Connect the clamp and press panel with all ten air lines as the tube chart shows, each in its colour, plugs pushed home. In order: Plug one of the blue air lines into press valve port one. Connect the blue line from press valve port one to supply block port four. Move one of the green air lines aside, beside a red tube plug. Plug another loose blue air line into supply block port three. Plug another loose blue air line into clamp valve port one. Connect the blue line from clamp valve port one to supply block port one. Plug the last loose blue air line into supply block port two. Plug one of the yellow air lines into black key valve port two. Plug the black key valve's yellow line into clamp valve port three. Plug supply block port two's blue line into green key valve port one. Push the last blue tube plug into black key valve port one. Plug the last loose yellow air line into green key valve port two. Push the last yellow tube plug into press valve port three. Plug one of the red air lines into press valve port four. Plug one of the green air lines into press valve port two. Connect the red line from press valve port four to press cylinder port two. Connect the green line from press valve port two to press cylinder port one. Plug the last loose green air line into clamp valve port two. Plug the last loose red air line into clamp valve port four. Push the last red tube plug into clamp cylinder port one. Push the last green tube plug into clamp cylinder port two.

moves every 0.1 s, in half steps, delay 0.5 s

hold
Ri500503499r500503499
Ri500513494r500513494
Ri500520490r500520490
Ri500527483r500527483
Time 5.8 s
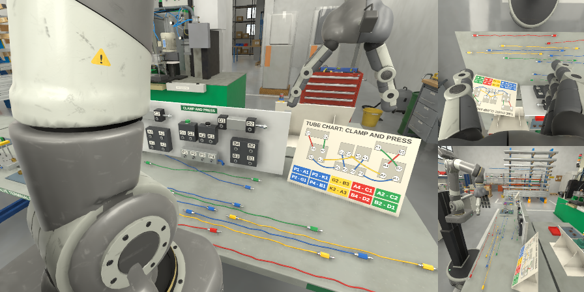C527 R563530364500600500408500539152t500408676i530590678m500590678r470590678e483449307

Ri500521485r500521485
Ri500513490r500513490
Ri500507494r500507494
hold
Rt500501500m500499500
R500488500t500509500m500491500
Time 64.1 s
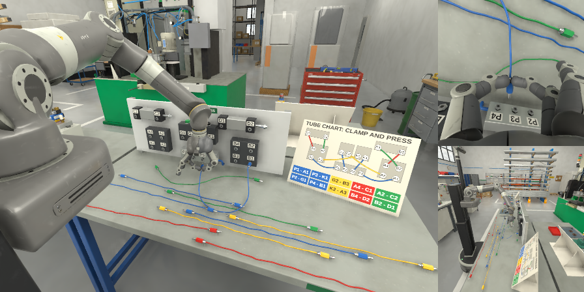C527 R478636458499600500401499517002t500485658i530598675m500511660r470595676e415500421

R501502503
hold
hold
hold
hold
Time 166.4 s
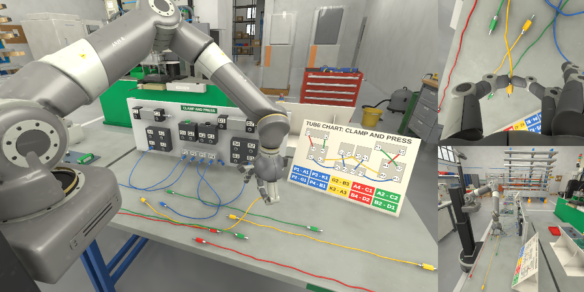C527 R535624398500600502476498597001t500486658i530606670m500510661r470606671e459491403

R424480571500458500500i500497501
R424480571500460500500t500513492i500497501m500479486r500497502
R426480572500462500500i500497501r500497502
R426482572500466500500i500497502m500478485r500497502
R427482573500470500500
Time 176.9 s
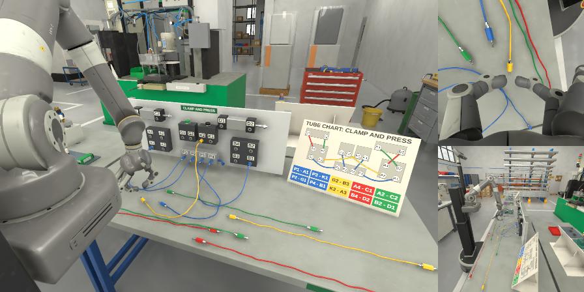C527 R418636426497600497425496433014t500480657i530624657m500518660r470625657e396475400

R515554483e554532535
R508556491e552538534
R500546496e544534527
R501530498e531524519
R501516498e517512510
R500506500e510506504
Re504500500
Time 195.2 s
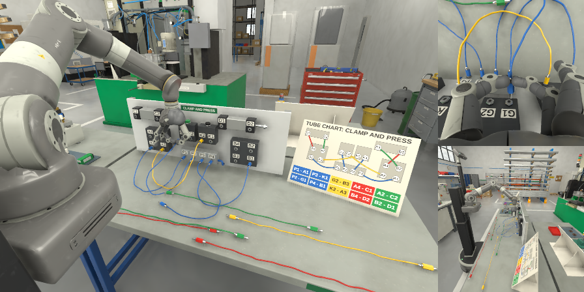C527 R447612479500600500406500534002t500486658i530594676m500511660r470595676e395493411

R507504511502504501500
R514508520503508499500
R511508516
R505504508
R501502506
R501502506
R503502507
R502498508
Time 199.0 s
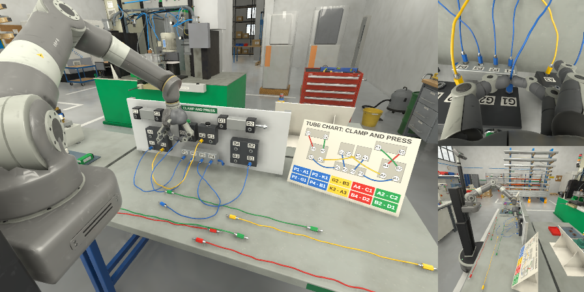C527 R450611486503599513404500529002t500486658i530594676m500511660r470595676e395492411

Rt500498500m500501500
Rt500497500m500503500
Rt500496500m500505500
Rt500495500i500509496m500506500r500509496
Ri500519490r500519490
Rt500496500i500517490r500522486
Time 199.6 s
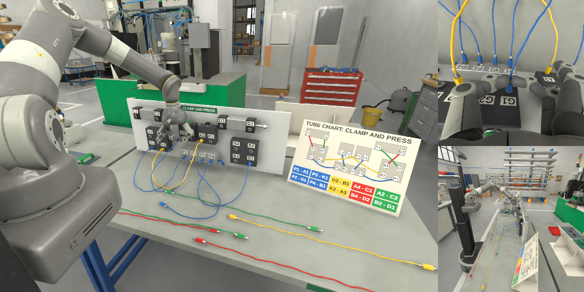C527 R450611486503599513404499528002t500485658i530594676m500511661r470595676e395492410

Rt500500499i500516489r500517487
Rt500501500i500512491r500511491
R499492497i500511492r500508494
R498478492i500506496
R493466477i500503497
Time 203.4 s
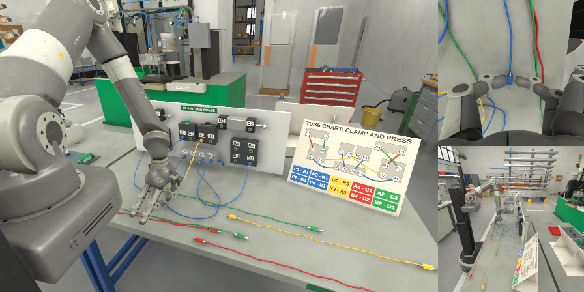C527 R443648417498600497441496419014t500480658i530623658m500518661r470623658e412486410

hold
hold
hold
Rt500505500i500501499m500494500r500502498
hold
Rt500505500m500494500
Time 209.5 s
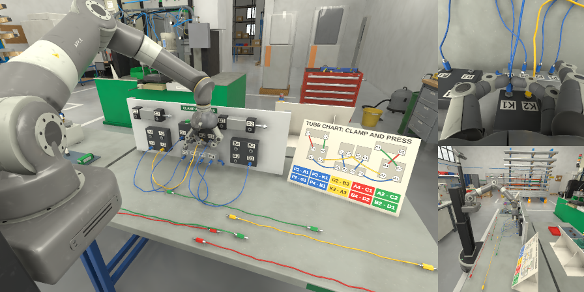C527 R484612471503600508405500532002t500484659i530595676m500510660r470594676e415493414

R503494518
R504492524
R506490529
R507488530504500498500
R506490532
R501494529
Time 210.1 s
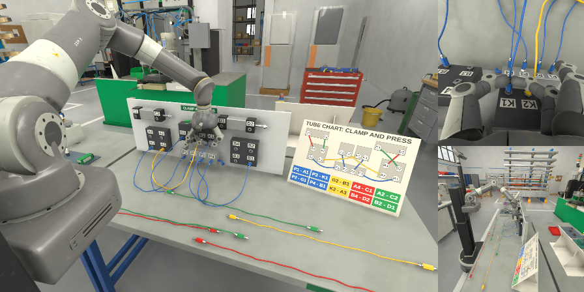C527 R485611473503599512404500528002t500484659i530595676m500510660r470594676e415492413

R503496525
R504496524
R502496515
R500496507
R496496502
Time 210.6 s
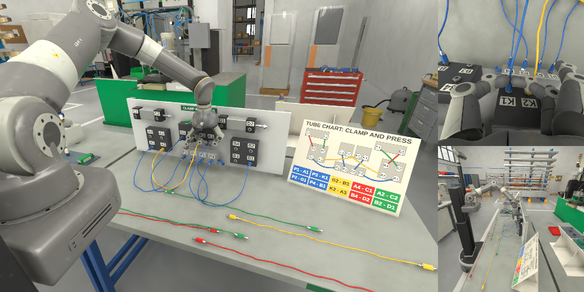C527 R485611474504599511404501527002t500484659i530595676m500510660r470593677e416493414

R497498498
R497498498
hold
hold
Rt500508495m500488494r500501500
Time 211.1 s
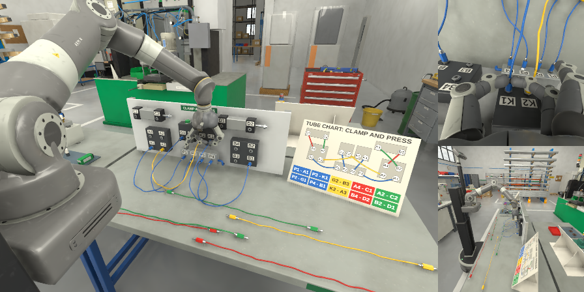C527 R485611474504599513403501526002t500484659i530595676m500510660r470593677e415492413

R497496501t500499500m500499500r500500499
R496482495t500498500m500501500r500499500
R496468488t500497500m500503500r500501500
R488462469t500497499m500504499r500501500
R487470448499498502500t500497499i500511495m500507500r500512494
R498484426497482501500i500520489r500517491
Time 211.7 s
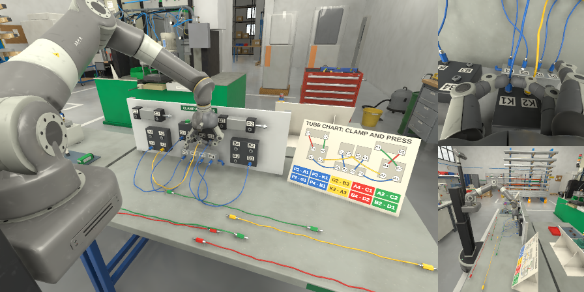C527 R485611474504599513403501526003t500484660i530595676m500510660r470592677e415491413

R511500413496464502500t500500499i500520488r500522488
R526516412494450501500i500516489r500519488
R532528417494442501500t500501499i500511492r500514490
R534532422492440502500i500507494r500508493
R534532429493438500500
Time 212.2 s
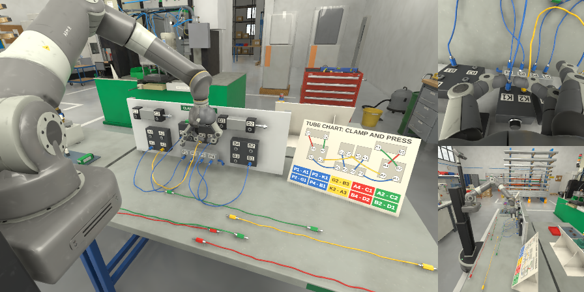C527 R483604465504599514403500525012t500480659i530602673m500515660r470598674e412484409

R534532434493438500500i500503497r500503497
R533532435494438499500r500505496
R534532434494438499500i500504496
R535534432495440497500r500503497
R537538429495440497500
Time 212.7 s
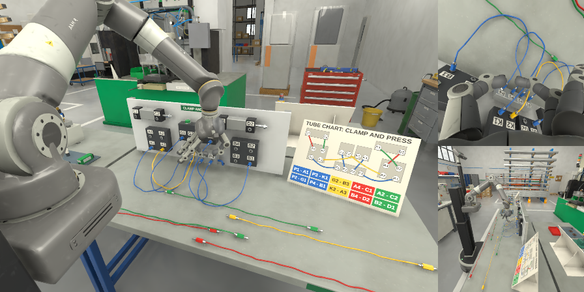C527 R489609444497600509402499480014t500480658i530622660m500517660r470622659e421477405

R538540427495442497500
R539542425496448495500
R537542424496460495500
R532538433499478497500
R529536445
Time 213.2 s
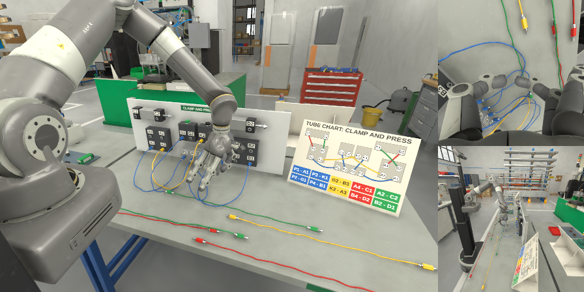C527 R499619423496600501434498425014t500480658i530622660m500517660r470625657e433480405

R521536461
R511534478498500499500
R505520491
R499508497
hold
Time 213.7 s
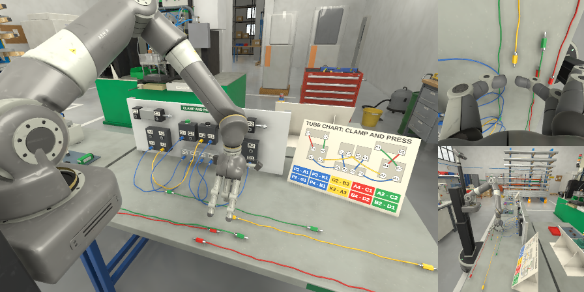C527 R509630403499600497466497406014t500480658i530622660m500517660r470625657e446484404

hold
hold
hold
hold
R510522499
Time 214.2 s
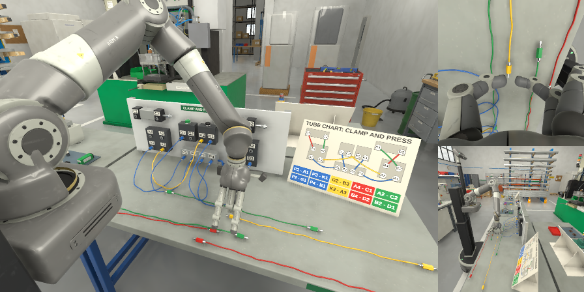C527 R512636399499600497466497406014t500480658i530622660m500517660r470625657e453488405

R517544499
R515556498
R508556498502502501500
R500544500
R500530500
R500516500
R500506500
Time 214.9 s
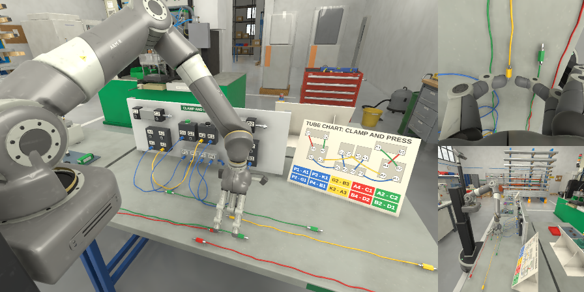C527 R513641399499600496466496406014t500480658i530622660m500517660r470625657e455493406

hold
hold
hold
hold
hold
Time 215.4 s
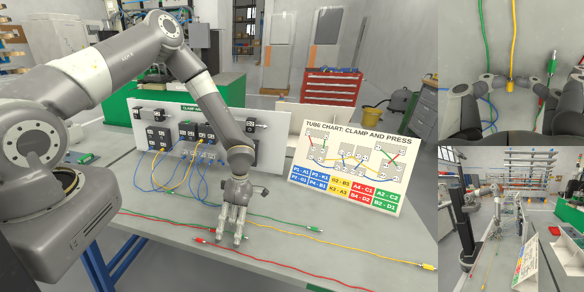C527 R514652399498600497465497406014t500480658i530622660m500517660r470625657e461501407

Rt500505500i500503497m500495500
hold
Rt500505500m500495500
Rt500504500m500495500
Rt500501500m500498500
Rt500503497i500502498m500492495r500497503
Rt500508494i500498501m500484490r500493506
Rt500513491i500495504m500479485r500493506
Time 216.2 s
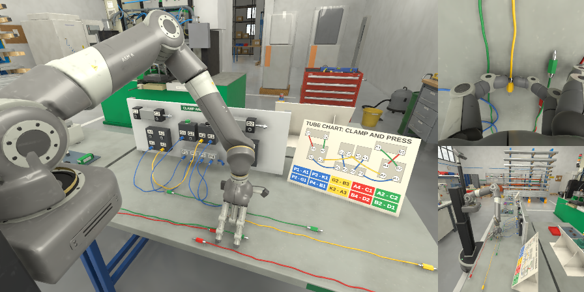C527 R514652399499600497465497406006t500484658i530621660m500513660r470625657e461501407

R500494500i500494505r500492506
R500486500t500514492i500495503m500479487r500492506
R500474500i500496503r500492506
R500458500i500497502r500492505
R490444508500502500500i500495503r500492505
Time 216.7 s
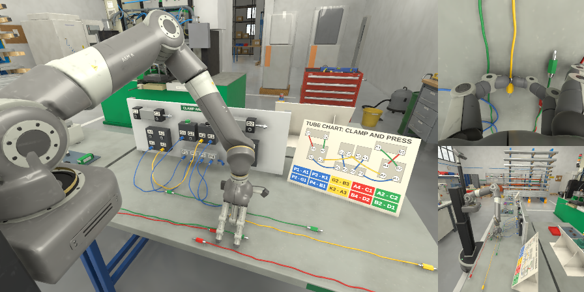C527 R514652399499600497465497406002t500485658i530617664m500511659r470621661e461501407

R473432521500510500500i500497502m500479486r500492505
R455430536500522500500i500497502r500492505
R439438549500534500500i500497502r500493503
R429448558500544500500i500498501r500496502
R426452560500552500500r500497501
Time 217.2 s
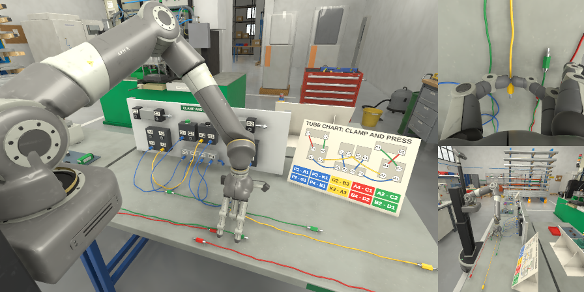C527 R514645399499600497465497407002t500486658i530609669m500511660r470608669e459496406

R423456561499558502500r500496502
R422458562500560500500i500498501
R422460562500562500500
R422460562500564500500
R424462563500564500500i500498501
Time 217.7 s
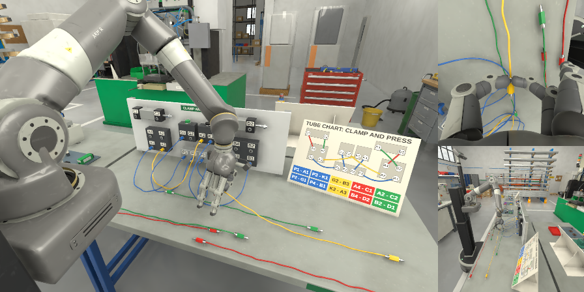C527 R499628411499600499438498421001t500486658i530604672m500511660r470599675e440483406

R424462566500564500500
R427464570500560500500
R429468574500556500500i500498501
R436472578498550499500
R441478586498544499500
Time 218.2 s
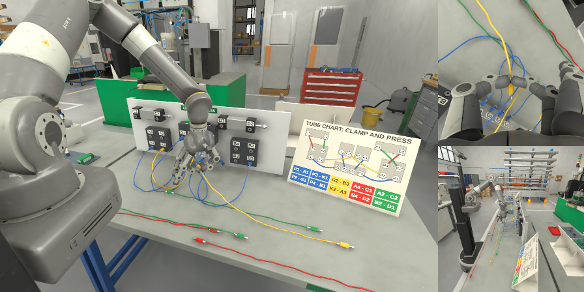C527 R478616429499600500405499469001t500486658i530603673m500511660r470595677e416477404

R459490590500534500500
R482506590502520501500
R504518582502508501500i500498501
R515522568
R518520551
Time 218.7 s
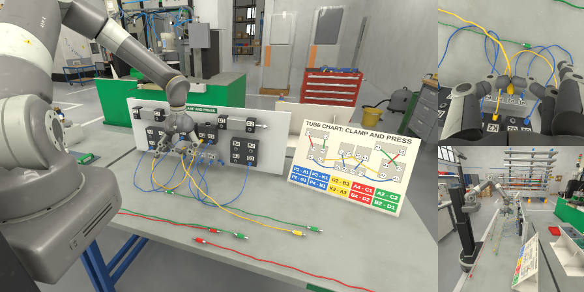C527 R458607449500600500402500522001t500486658i530600674m500511660r470595677e397477402

R513514536
R510508522t500510494i500498500m500483489r500498500
R505504510t500506496i500497501m500488493r500497501
Rt500505497i500497501m500490494
R500500500i500497501r500501500
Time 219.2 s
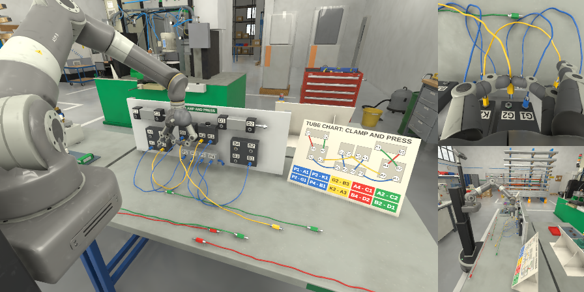C527 R456609470500600499406500534001t500486658i530599675m500511660r470595677e397488409

hold
hold
hold
hold
R502500501
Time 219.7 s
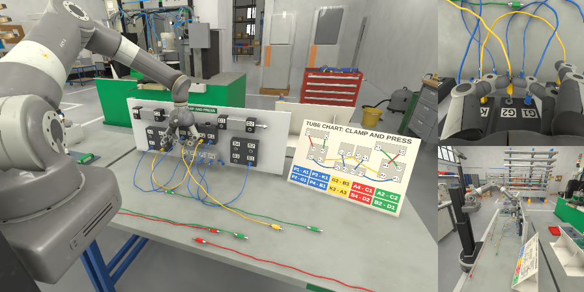C527 R458611475500600500406500534002t500486658i530596676m500511660r470592677e400493412

R503502507500502500500
R504506512
R506508513501504498500
R506508513
R505506510
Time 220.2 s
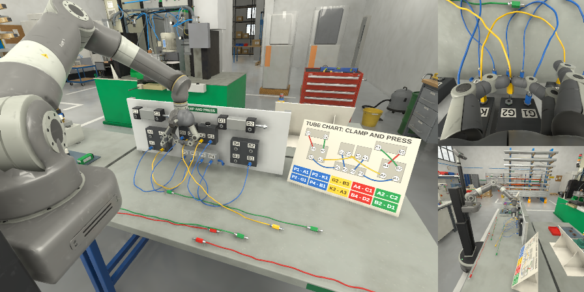C527 R458611475500600500406500534002t500486658i530593677m500511660r470594677e400493412

R505504508t500507496i500501500m500488493r500501499
R503504507t500509495m500486492
R500504507t500510494m500484490
R502502508t500511493m500482488
R504498509t500513492m500480487
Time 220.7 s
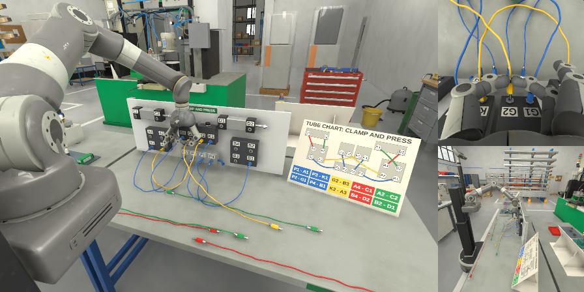C527 R459613478500600501407500536002t500486658i530593677m500511660r470594677e401495413

R502490513509496496500t500514491m500478485
R497482512516490493500
R496482510512492496500
R498488511506498499500m500477485
hold
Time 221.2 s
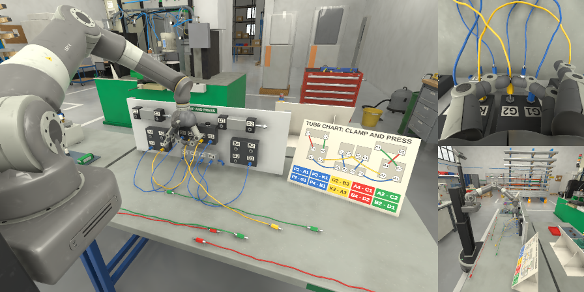C527 R460614479500600501406500535001t500486658i530594677m500511660r470595676e403497414

hold
hold
hold
R501498506503498499500
R501498510506496499500
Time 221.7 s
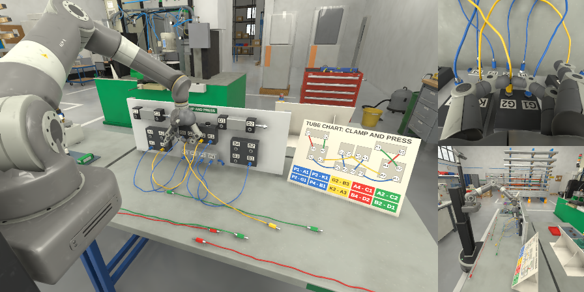C527 R460611481502600508405500531001t500486658i530594677m500510661r470595676e400493412

R503496514507494497500
R503494518507494497500
R504494521507496497500
R505492526
R505490531
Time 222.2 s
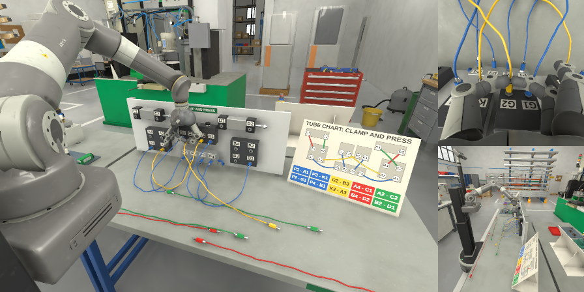C527 R460611481503600509405500530001t500486658i530594677m500510661r470595676e400493412

R506492529
hold
R503494530
R504496528
R505496526
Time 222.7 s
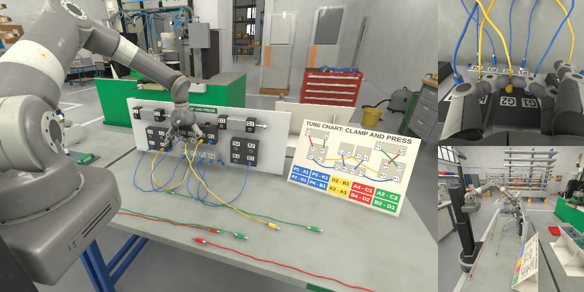C527 R461611482504599512404501528001t500486658i530594677m500510661r470595676e400492412

R504496521
R500496512
R499496506
R498498503
R496498502
hold
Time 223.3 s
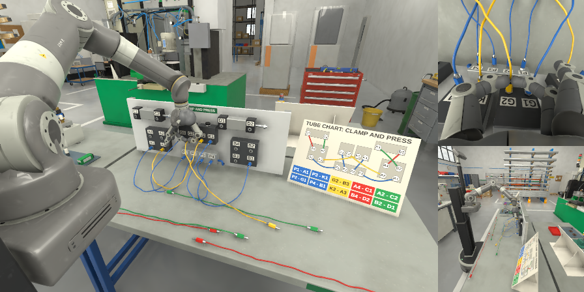C527 R461611482504599512404501528001t500486658i530594677m500510661r470595676e400493412

hold
R499498502
Rt500508496m500488493
Rt500499500m500499500
Rt500498500m500501500
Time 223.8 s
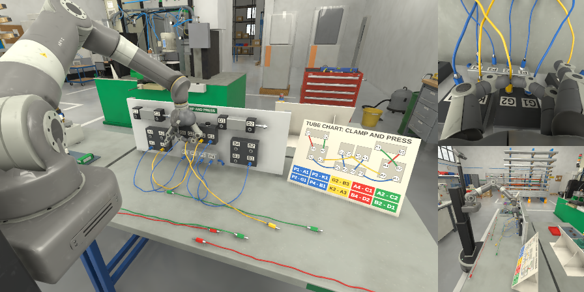C527 R461611482504599513404501528001t500486658i530594677m500510661r470595676e399492412

Rt500497500m500503500
Rt500496500m500505500
Rt500494500i500509496m500507500r500509496
Rt500495499i500517491r500519490
Ri500517490m500505499r500520488
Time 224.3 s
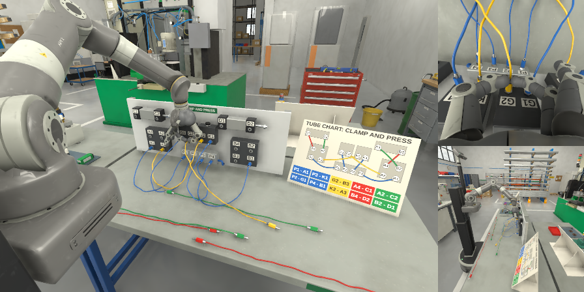C527 R460611482504599513404500528002t500485659i530594677m500510661r470595676e399492411

R500500500t500501499i500514490r500516489
Rt500502500i500513490r500512491
R499492497i500511491m500499500r500508493
R498478492i500508494r500505496
R493466477
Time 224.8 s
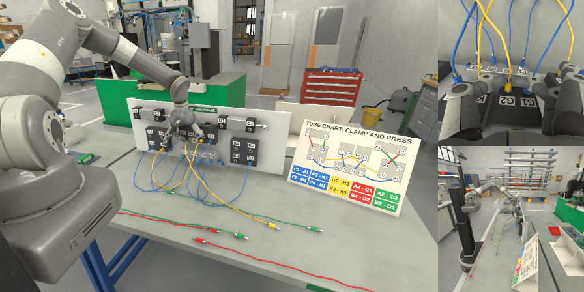C527 R460611482504599514404500527015t500479658i530606671m500517661r470608670e399491411

R485462456
R491468434499506502500
R508480414499516502500
R528496405497528501500
R541508406496538502500
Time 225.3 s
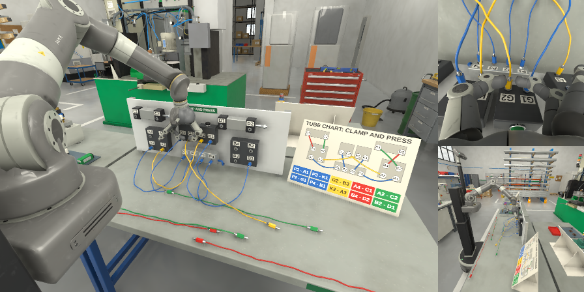C527 R460609482504599513404501527014t500480658i530623658m500518660r470623658e399490410

R551518409496546502500
R556524412495554504500
R559524414495558504500
R564524419498560503500
R567526421498564503500
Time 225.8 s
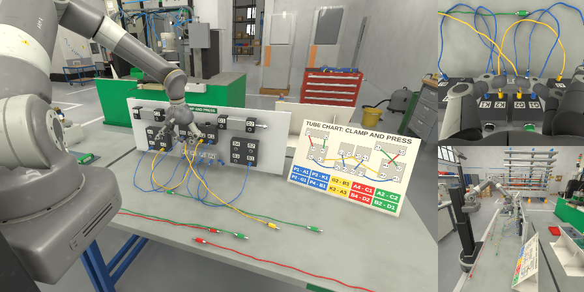C527 R462602460505599512409500542014t500480658i530624657m500517660r470625657e395478402

R568526424497566505500
R570526428497564505500
R573526430500564504500
R576528429500564504500
R579528433500562504500
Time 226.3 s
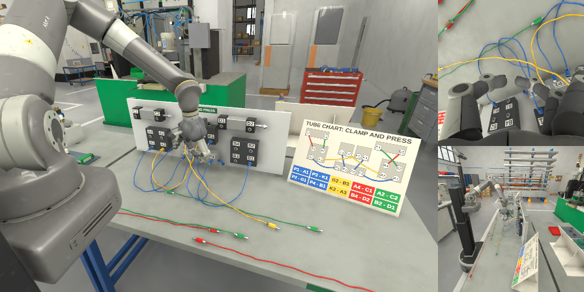C527 R478609436507600507444498583014t500480658i530624657m500517660r470625657e401477403

R581528437502560504500
R583528438502556504500
R585526442502550504500
R589528447502544501500
R589528454502536501500
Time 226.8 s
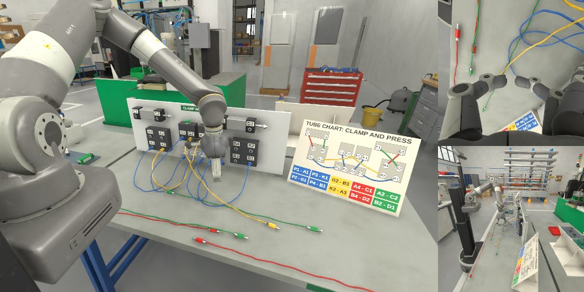C527 R498617416504600502503498600014t500480658i530624657m500517660r470625657e417483409

R591530459502522501500
R587530464501510498500
R577528470501504498500
R557530479
R536534487
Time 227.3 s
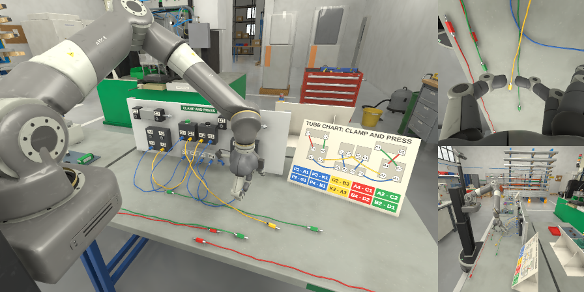C527 R519624401502600502547497588014t500480658i530624657m500517660r470625657e442492410

R518530494
R506514499
R500502500
hold
hold
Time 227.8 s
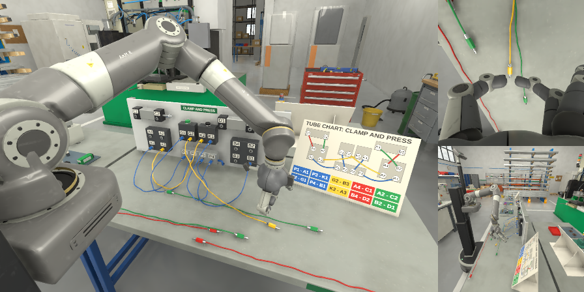C527 R542633392501600503557497582014t500480658i530624657m500517660r470625657e463504407

R500500500
hold
hold
R491522504500498500500
R484546507500496500500e494532513
R487556506e500542512
